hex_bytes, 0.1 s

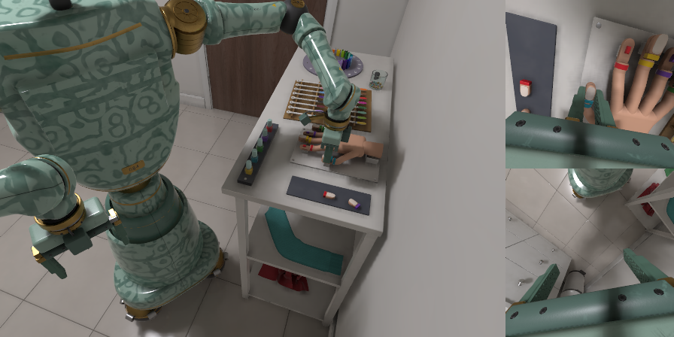R -312 547 293, 0 100 0, 81 0 59, 110. L 222 640 661, 1 100 0, 33 -1 94, 16. Base. Camera 1486, 0 72 69, 100 0 0

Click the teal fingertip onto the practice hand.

8008008008008008000008007FD82C800800800ED0800800800
